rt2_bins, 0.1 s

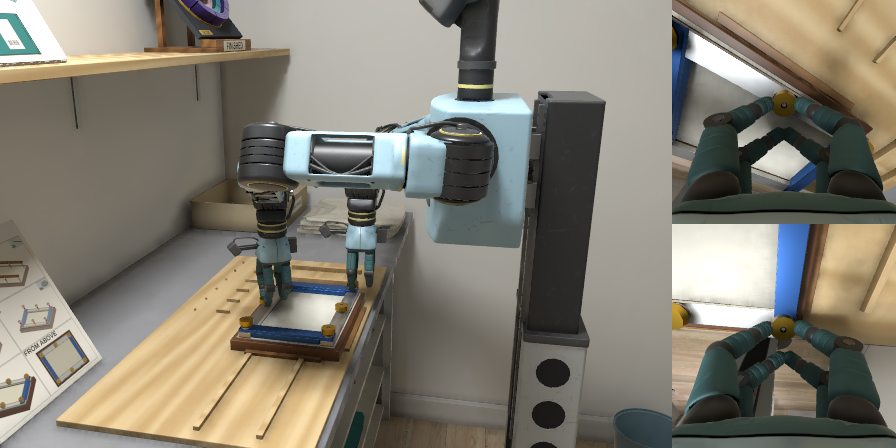R 271 -121 889, 0 0 -100, 9 -100 0, 19, tips 18 -18 130, 19 17 131, -19 6 127, -19 -5 127. L 435 -15 885, -1 0 -100, 51 -86 0, 18, tips 19 17 130, 19 -17 130, -19 -5 126, -19 5 127. Base. Camera 56 1143 1403, 20 -94 -29, -98 -21 0

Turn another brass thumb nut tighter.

0 128 128 128 128 128 124 247 128 129 128 128 128 128 128 128 128 128 128 129 128 128 128 128 128 123 247 128 128 128 128 128 128 128 128 128 128 128 128 128 128 128
